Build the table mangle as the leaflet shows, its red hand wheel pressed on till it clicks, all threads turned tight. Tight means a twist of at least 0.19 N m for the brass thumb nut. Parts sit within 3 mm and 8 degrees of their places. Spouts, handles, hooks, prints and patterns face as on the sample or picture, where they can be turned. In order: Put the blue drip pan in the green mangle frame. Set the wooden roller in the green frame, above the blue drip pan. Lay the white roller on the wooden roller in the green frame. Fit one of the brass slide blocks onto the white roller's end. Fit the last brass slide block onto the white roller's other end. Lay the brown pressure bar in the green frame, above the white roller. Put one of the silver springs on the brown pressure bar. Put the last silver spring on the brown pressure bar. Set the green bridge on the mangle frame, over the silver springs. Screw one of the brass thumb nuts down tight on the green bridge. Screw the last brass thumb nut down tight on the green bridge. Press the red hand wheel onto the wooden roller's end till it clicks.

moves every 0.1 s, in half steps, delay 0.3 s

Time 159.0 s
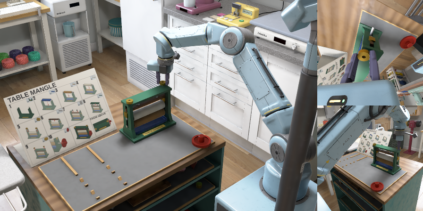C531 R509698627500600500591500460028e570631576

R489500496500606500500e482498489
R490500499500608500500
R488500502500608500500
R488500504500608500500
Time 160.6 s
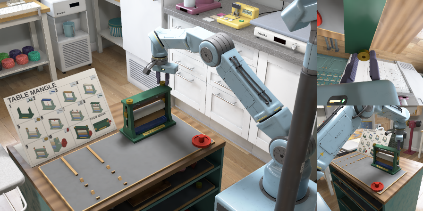C531 R503698630499600500413499549028e551634566

R514500502500612500500
R514500500500610500500e490498487
R514500496500612500500
R512500496500604500500
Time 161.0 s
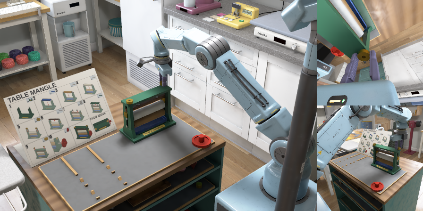C531 R505698631499600500479499598028e547635563

R509500495500582500500
R506500497500556500500
R504500499500526500500
R502500500500506500500
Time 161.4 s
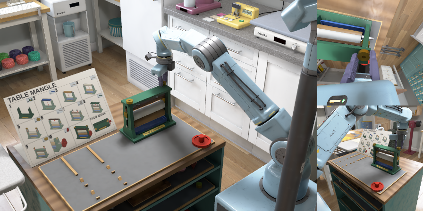C531 R508698631499600500556500583028e545635559

hold
hold
R500500502500500500510
R500500502500498500509
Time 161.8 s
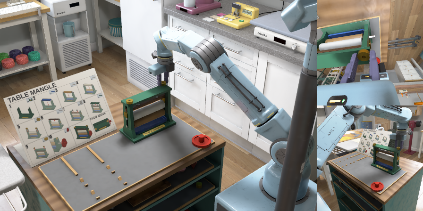C531 R508699630499600500576501566028e543635558

hold
R500500498
R500500500
R503500504500496500500
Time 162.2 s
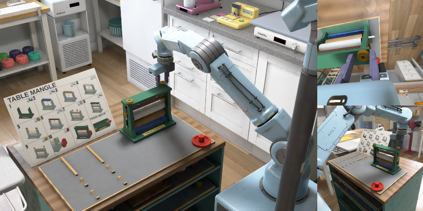C531 R509699631499600500575500566037e543635558

R503500506500484500500
R501500506500464500500
R495500507500440500500
R489500508500414500500
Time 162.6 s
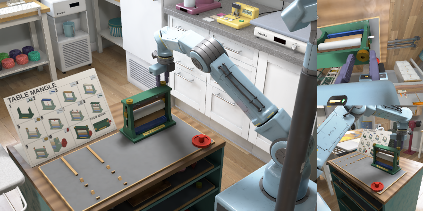C531 R509699631499600500574500568037e543635558

R485500506500396500500
R482500503500388500500
R482500499500388498500
R483500496500390498500
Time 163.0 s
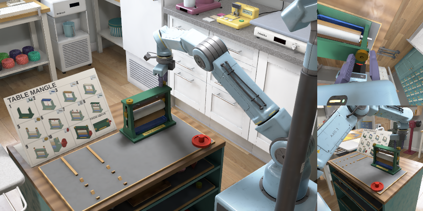C531 R507699632499600501530500595037e546635561

R485500492500388500500
R488500490500388500500
R490500485500388500500
R492500485500388500500
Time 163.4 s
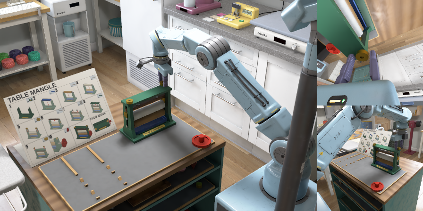C531 R504698632499600500450499586037e549636565

R496500484500388500500
R500500484500390498500
R502500484500390498500
R506500483500390500500
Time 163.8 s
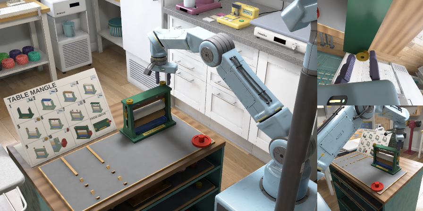C531 R502698629499600501402499519037e552634566

R510500484500388500500
R512500488500388500500
R513500492500388500500
R515500494500388500500
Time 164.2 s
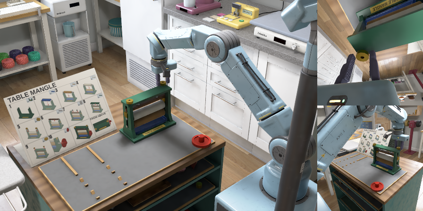C531 R503698625499600501426500433037e558631568

R518500495500388500500
R518500499500390500500
R517500506500394500500
R513500508500396500500
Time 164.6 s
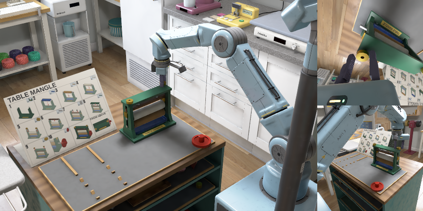C531 R506698624499600501490500400037e562629569

R511500508500398500500
R510500511500398500500
R510500513500400500500
R504500514500414500500
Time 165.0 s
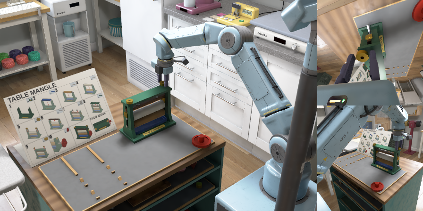C531 R509698625499600501564501423037e568628573

R499500510500432500500
R497500507500460500500
R496500503500486500463
hold
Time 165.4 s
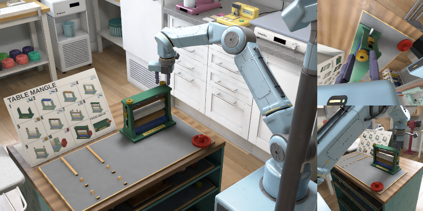C531 R510698627499600501598501481037e572630577

hold
hold
hold
hold
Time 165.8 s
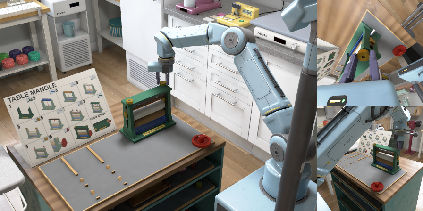C531 R509698628499600501600501493028e572632578

hold
hold
R502500498500526500500e502500502
R499500494500554500500
R497500492500580500500
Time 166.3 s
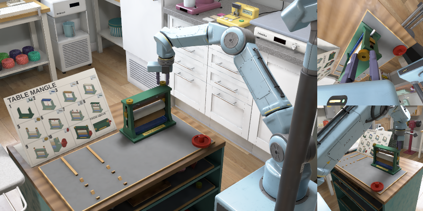C531 R509698628499600501600501493028e572632578

R497500490500594500500
R493500491500600500500
R493500493500602500500
R491500493500604500500
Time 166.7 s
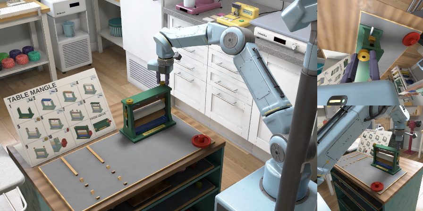C531 R509698626499600501587501451028e571631576

R489500496500606500500
R488500500500606500500
R488500502500608500500
R488502504500608500500
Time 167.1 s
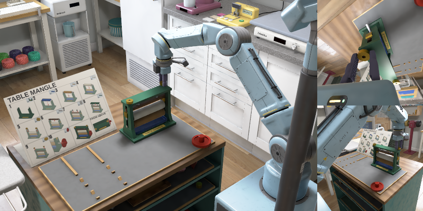C531 R507698625499600501529501404028e567629572

R489502506500610500500
R491502509500612500500
R494502511500612500500
R496502513500612500500
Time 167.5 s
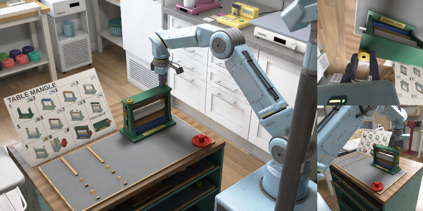C531 R504698625499600501451500413028e561630569

R498500512500612502500
R500500514500614502500
R504500514500612500500e488510500
R506500513500612502500
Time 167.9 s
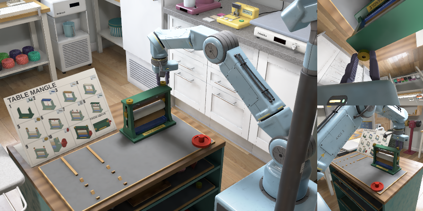C531 R502698627499600500402499479028e555632567

R508500511500612502500
R510502511500612500500
R511502508500612500500
R513502506500612500500
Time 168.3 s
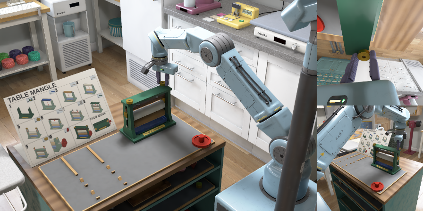C531 R503698630499600500419499558028e552634566

R514502502500610500500
R514502500500612500500
R514502498500612500500
R512502496500602500500
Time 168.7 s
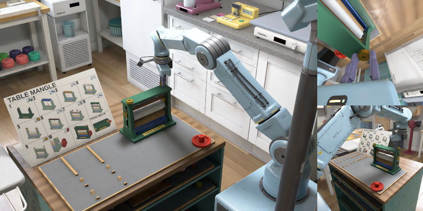C531 R505699631499600500489500599028e548635564

R509502495500582500500
R506502497500556500500
R504500499500526500500
hold
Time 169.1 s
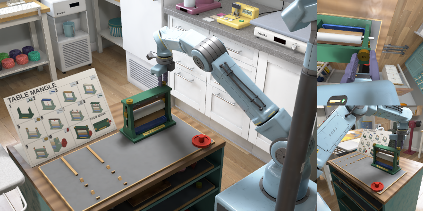C531 R508699631499600500562501578028e545635560

hold
R500500500500500500510
R500500500500500500509
R500500500500498500500
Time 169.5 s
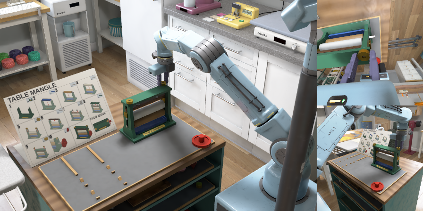C531 R508699630499600500576501565028e543635558

hold
R500500500
R502500502500496500500
R503500504500490500500
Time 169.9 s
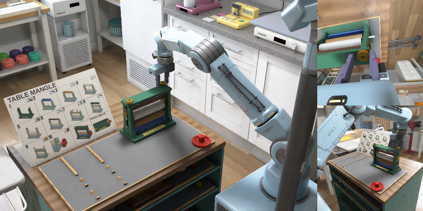C531 R509699630499600500576501566037e543635558

R501500506500474500500
R497500509500456500500
R493500507500428500500
R487500506500402500500
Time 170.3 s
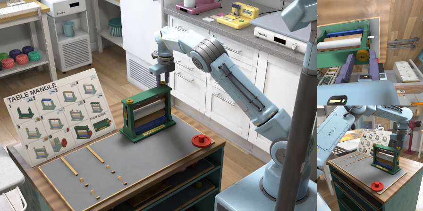C531 R509699631499600500571501570037e543635558

R482500505500390500500
R482500503500388500500
R484500498500388500500
R485500494502388500500
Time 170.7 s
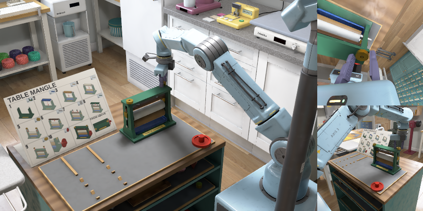C531 R507699632499600500520500598037e546635562

R484500490502388500500
R486500488500388498500
R492500487500388498500
R494500485500388500500
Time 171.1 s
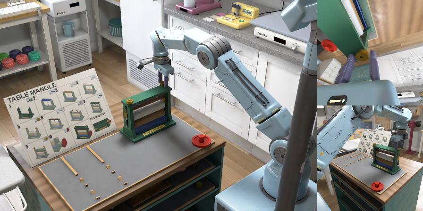C531 R503699632499600501441499580037e549636565

R497500482500388500500
R501502482500388498500
R504500483500390500500
R508498485500388500500
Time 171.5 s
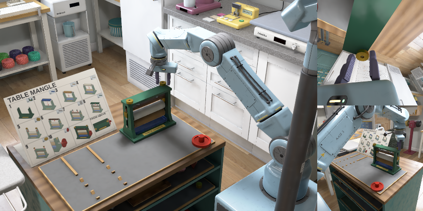C531 R502699629499600501400499509037e552634567

R512500486500388500500
R513500490500390500500
R515500492500388500500
R516500496500392500500
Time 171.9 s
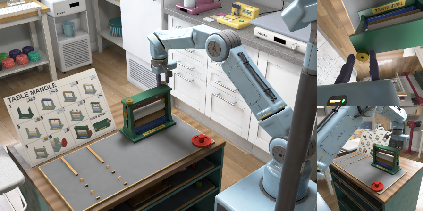C531 R503699625499600501426500432037e557631568

R516500500500392500500
R516500502500394500500
R515500506500396500500
R515500508500396500500
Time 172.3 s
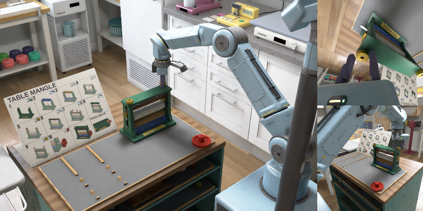C531 R506699624499600500500500400037e563629570

R512500510500398500500
R510500511500400500500e524512523
R506500513500406500500
R502500514500420500500
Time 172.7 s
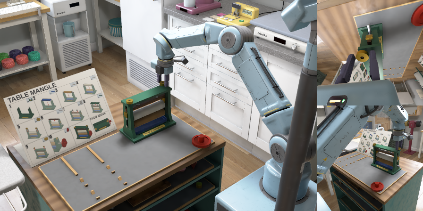C531 R509699625499600500570501429037e569629573

R497500509500442500500
R496500503500472500500
R496500503500492500463
hold
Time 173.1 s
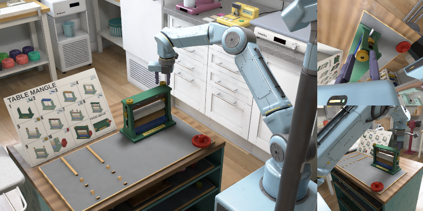C531 R510699628500600501599501485037e572631578

hold
hold
hold
hold
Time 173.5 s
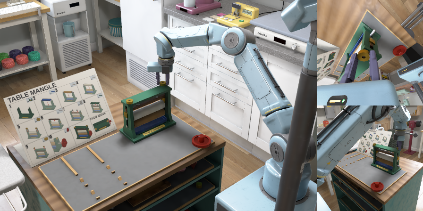C531 R509699628500600501600501493028e572632578

hold
hold
R501500496500526500500
R499502492500554500500
R497502490500578500500
